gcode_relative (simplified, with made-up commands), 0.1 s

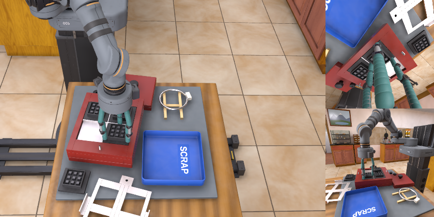R 574 176 948, 0 0 -100, 99 -15 0, 70. Base. Camera 1354 246 1895, -68 6 -73, 4 100 5

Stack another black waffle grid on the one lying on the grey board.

G91 G1 X0.0 Y0.0 Z2.8 A0.0 B0.0 C0.0 S59.5
